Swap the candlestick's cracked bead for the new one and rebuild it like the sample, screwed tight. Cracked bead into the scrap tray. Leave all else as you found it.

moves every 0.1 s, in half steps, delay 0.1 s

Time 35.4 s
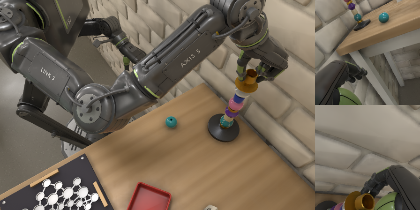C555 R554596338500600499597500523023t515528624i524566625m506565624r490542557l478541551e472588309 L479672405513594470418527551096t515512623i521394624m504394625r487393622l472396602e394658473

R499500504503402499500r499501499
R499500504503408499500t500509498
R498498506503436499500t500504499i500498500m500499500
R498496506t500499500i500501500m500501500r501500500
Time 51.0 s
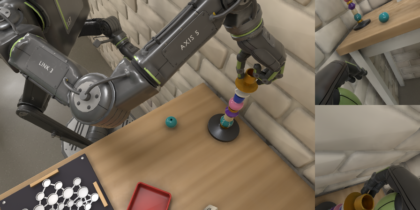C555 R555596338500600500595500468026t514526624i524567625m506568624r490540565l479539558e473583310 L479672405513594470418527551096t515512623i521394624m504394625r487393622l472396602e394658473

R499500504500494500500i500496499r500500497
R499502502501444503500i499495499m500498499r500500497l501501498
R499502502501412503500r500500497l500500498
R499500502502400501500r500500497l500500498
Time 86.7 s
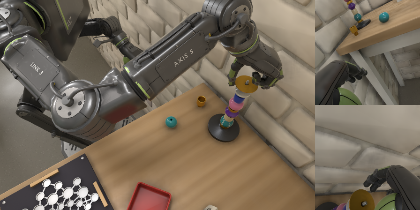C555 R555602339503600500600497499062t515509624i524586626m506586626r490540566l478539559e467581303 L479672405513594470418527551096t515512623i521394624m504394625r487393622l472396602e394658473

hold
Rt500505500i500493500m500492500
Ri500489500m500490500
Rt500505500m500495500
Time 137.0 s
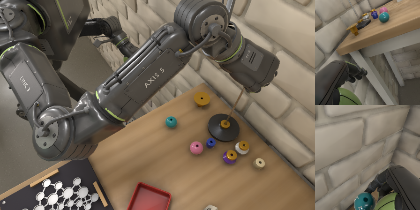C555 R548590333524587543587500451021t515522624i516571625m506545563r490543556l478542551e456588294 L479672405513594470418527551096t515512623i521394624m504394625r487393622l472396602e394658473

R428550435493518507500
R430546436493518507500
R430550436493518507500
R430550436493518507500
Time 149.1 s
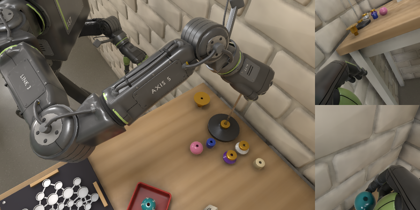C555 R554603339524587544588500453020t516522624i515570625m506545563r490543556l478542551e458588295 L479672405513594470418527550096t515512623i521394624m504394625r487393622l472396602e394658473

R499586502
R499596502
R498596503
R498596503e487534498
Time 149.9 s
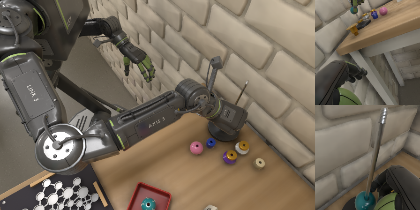C555 R554643339523587544588500453020t515523624i515570626m506545563r490543556l478542551e453603294 L479672405513594470418527550096t515512623i521394624m504394625r487393622l472396602e394658473

R499534502t501506499i501493498
R497514501t500502500i500498500
R496504502t500499500i500501500
Rt500497500i500503500
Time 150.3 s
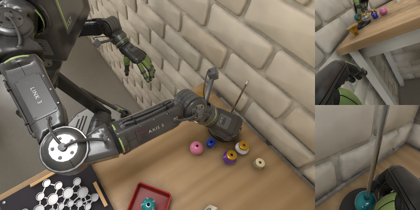C555 R554651339524587544588500453021t515522624i515570626m506545563r490543556l478542551e452607295 L479672405513594470418527550096t515512623i521394624m504394625r487393622l472396602e394658473

R499498502t500495500i500505500
Rt500493500i500508500m500499505r500498504l501498502
Rt500495500m500498507r500499504l500499502
Ri500503500m500498507r500498507l500498505
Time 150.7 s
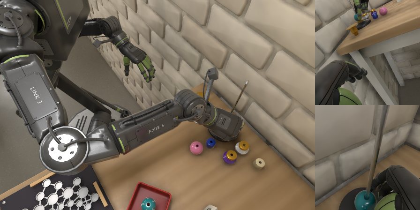C555 R554651339524587544588500453029t515516624i515577625m506544565r490542558l478541552e452607295 L479672405513594470418527551096t515512623i521394624m504394625r487393622l472396602e394658473

Rm500500506
Rm500501505r500500503
R497496501r500500502l501500502
Rr500500502
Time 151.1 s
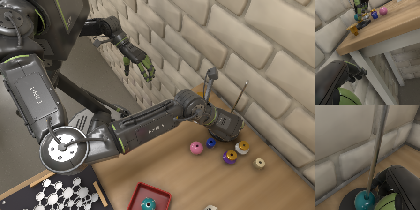C555 R554651339524587544588500453032t515515624i515579625m506544573r490541564l478539556e452607295 L479672405513594470418527550096t515512623i521394624m504394625r487393622l472396602e394658473

Rl500500502
Rr500500501l500500502
hold
R495492497
R488482485
R485470466t500503500i500497500
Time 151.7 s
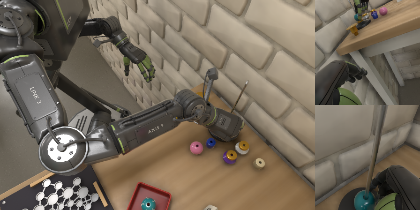C555 R554650338523587544588500453032t515515624i515579625m506544574r490541566l479539559e452607295 L479672405513594470418527550096t515512623i521394624m504394625r487393622l472396602e394658473

R484462446t500508500i500492499m500500498r500500498l500500499
R501466431t500503500i500497500m500499500r500499500l501500500
R530482424t500499500i500501500r500500501
R550494422t500497500m500500501l500500501
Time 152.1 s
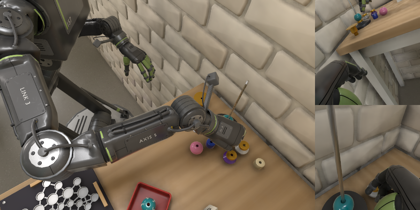C555 R552644327524587544588500453024t515520624i515573625m506544573r490540565l479539559e447603291 L479672405513594470418527551096t515512623i521394624m504394625r487393622l472396602e394658473

R557500423
R557508425500500500500
R551522431
R541526446
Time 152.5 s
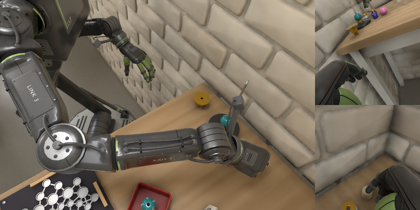C555 R563644311524586544588500453028t515517624i515576625m506544574r490540566l479539560e455603296 L479672405513594470418527550096t515512623i521394624m504394625r487393622l472396602e394658473

R526526465
R512518482
R504508493
hold
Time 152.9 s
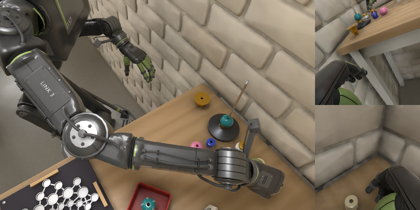C555 R571650300524586544588500453028t515517624i515576625m506544574r490541566l479539560e463605303 L479672405513594470418527550096t515512623i521394624m504394625r487393622l472396602e394658473

hold
hold
R508510517
R515524532t500505500i500496500
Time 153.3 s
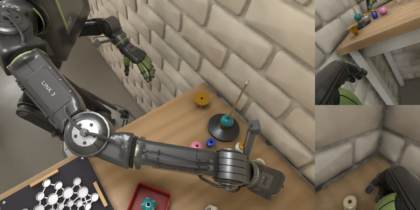C555 R571650299524587544588500453028t515517624i515576625m506544574r490541566l479539560e463605304 L479672405513594470418527550096t515512623i521394624m504394625r487393622l472396602e394658473

R517532536r500500499l500500499
R515528527r499500500l501500500
R508516517500500500500t500503500i500497500
Rt500499500i499500500
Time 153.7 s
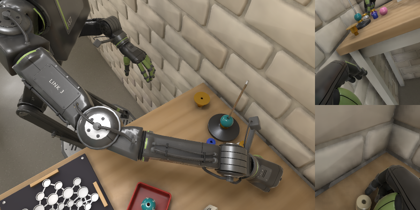C555 R576657306524587544588500453022t515522624i515573625m506544574r490540566l479539559e467607309 L479672405513594470418527550096t515512623i521394624m504394625r487393622l472396602e394658473

Rt500503500i500496500r500500499l500500499
Rt500505500i500494500r501500500l500499500
Rt500501500i500498500
Rt500505499i500494499m500500499r500500499l500500499
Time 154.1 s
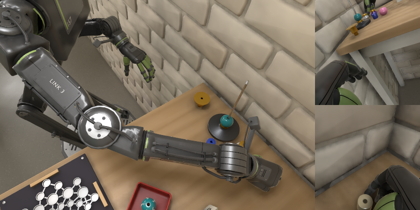C555 R575658306524587544588500453016t515525624i515568625m506544574r490540566l479539559e468608309 L479672405513594470418527551096t515512623i521394624m504394625r487393622l472396602e394658473

Rt500510498i501490498m500500497r500500497l501500497
Rt501511498i502489498m500500497
Rt501510498i502490498m500500497r500500497l501501497
R499494502t501511498i501490497m500500497r500500497l501500497
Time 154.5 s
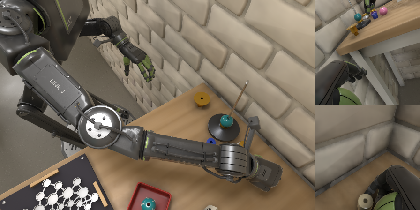C555 R576658306524587544588500453012t515527624i516565625m506544571r490540563l479539557e468608309 L479672405513594470418527550096t515512623i521394624m504394625r487393622l472396602e394658473

R499478502i501489497m500500497l500500498
R498456503m500500497r500500497l500500498e498478484
R495426504i501490497m500500497l500500498e493462474
R491404506m500500497r500501497l500501498
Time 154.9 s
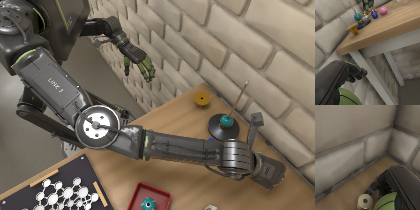C555 R576653306524587544588500453012t515527624i515565625m507544568r491540560l479539554e467606308 L479672405513594470418527550096t515512623i521394624m504394625r487393622l472396602e394658473

R484394516
R476396529m500501497l500501499
R468398537r499501499l500501499
R464398539
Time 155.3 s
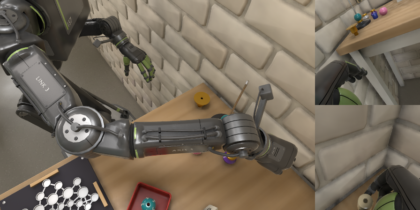C555 R573632309524587544588500453012t515528624i515565625m507544564r491541557l479540552e463597301 L479672405513594470418527551096t515512623i521394624m504394625r487393622l472396602e394658473

R463400540
R465400541r500501499l500501499e482456483
R464400543e486458488
R461402544e490466493
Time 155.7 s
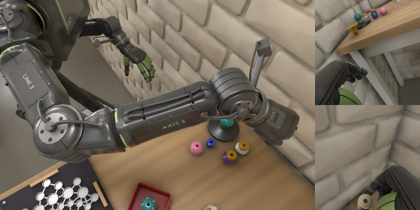C555 R564609319524587544588500453013t515528624i515565625m507545563r490542556l478542551e458588296 L479672405513594470418527551096t515512623i521394624m504394625r487393622l472396602e394658473

R457420550e490472493
R452440554500500500500
R455466549
R465486537
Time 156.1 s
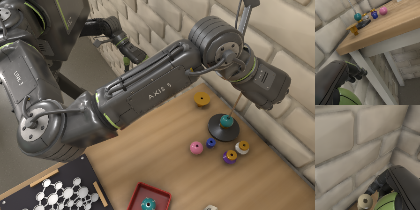C555 R556595328524587544588500453013t515528624i515565625m507545563r490542556l478542551e456582294 L479672405513594470418527551096t515512623i521394624m504394625r487393622l472396602e394658473

R481498521
hold
hold
hold
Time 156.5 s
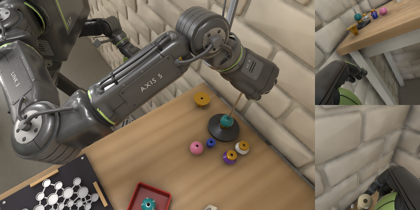C555 R551593333524587544588500453013t515528624i515565625m507545563r490542556l478542551e454582293 L479672405513594470418527551096t515512623i521394624m504394625r487393622l472396602e394658473

hold
R498496503
R501496510
R507496522
R511500527
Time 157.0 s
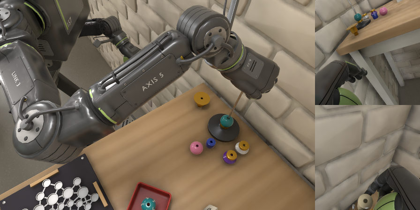C555 R551593333524587544588500453013t515528624i515565625m507545563r490542556l478542551e454582293 L479672405513594470418527550096t515512623i521394624m504394625r487393622l472396602e394658473

R511504527
R507508522
R502508511
R498508503
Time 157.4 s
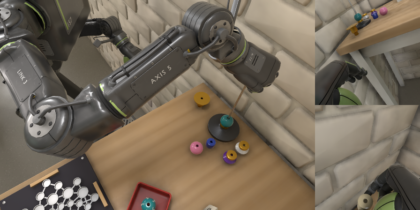C555 R554595338523587544588500453013t515528624i515565625m507545563r490542556l478542551e458582295 L479672405513594470418527550096t515512623i521394624m504394625r487393622l472396602e394658473

R497506501
R499508502
R498508503
R498510503
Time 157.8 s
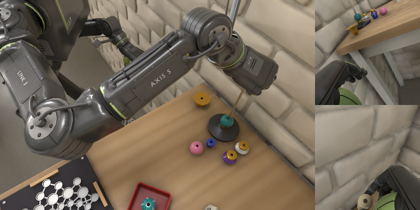C555 R554597338523587544588500453013t515528624i515565625m507545563r490542556l478542551e458583295 L479672405513594470418527551096t515512623i521394624m504394625r487393622l472396602e394658473

R499512502
R497522501
R496536502
R498556503e492518494
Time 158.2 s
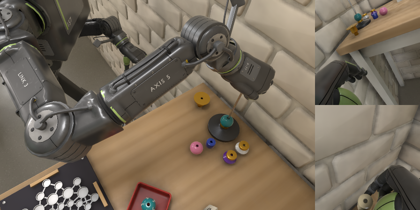C555 R554601338523587544588500453013t515528624i515565625m507545563r490542556l478542551e457585295 L479672405513594470418527550096t515512623i521394624m504394625r487393622l472396602e394658473

R498580503e486528493
R498594503e486534493 Le498498499
R497600501
R497600501
